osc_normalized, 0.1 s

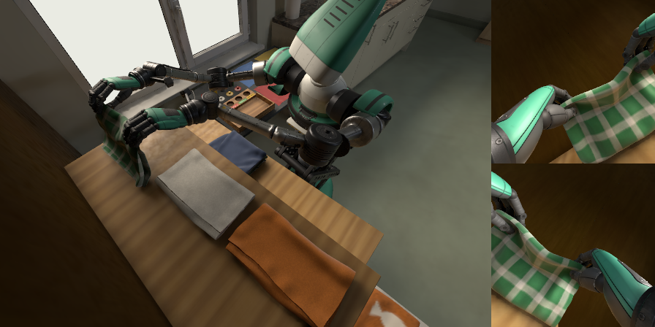R 744 -277 513, 80 29 -53, 50 17 85, 0, tips 17 62 119, 21 77 126, 4 76 125, -13 72 121, -28 74 109. L 721 -98 517, 85 -7 -52, -52 3 -86, 0, tips 17 -60 120, 21 -75 125, 4 -74 125, -13 -72 122, -28 -74 109. Base. Camera 726 408 949, -33 -48 -81, -78 63 -6

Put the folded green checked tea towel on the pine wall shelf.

[-0.009, -0.003, -0.008, 0.000, 0.000, 0.000, 1.00, 0.000, 0.000, 0.000, 0.000, 0.000, 0.000, 0.000, 0.000, 0.000, 0.000, 0.000, 0.000, 0.000, 0.000, 0.000, -0.009, 0.000, -0.005, 0.002, 0.007, 0.000, 1.00, 0.000, 0.000, 0.000, 0.000, 0.000, 0.000, 0.000, 0.000, 0.000, 0.000, 0.000, 0.000, 0.000, 0.000, 0.000, 0.000, 0.000, 0.000]
